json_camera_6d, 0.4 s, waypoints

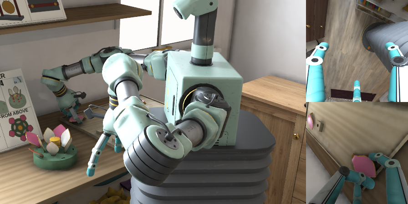R -329 56 2135, 37 65 66, -63 70 -33, 58, tips 0 28 103, 35 22 148, -35 22 148. L -83 152 1209, -6 93 35, -12 -36 93, 142, tips 0 82 147, 71 -41 147, -71 -41 147. Base. Camera 862, 6 -93 -35
{"right": {"position": [-0.329, 0.056, 2.135], "rotation": [0.681, 0.292, -0.671, -0.629, 0.703, -0.333], "gripper": 0.058, "thumb": [0.000, 0.028, 0.103], "index": [0.035, 0.022, 0.148], "middle": [-0.035, 0.022, 0.148]}, "left": {"position": [-0.083, 0.152, 1.209], "rotation": [-0.992, -0.011, -0.128, -0.115, -0.357, 0.927], "gripper": 0.142, "thumb": [0.000, 0.082, 0.147], "index": [0.071, -0.041, 0.147], "middle": [-0.071, -0.041, 0.147]}, "base": [0.000, 0.000, 0.000]}

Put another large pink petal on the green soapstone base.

{"right": {"position": [-0.312, 0.028, 2.068], "rotation": [0.789, 0.128, -0.601, -0.510, 0.683, -0.523], "gripper": 0.043, "thumb": [0.000, 0.028, 0.103], "index": [0.027, 0.020, 0.149], "middle": [-0.028, 0.020, 0.148]}, "left": {"position": [-0.083, 0.152, 1.209], "rotation": [-0.992, -0.012, -0.128, -0.115, -0.357, 0.927], "gripper": 0.142, "thumb": [0.000, 0.082, 0.147], "index": [0.071, -0.041, 0.147], "middle": [-0.071, -0.041, 0.147]}, "base": [0.000, 0.000, 0.000]}
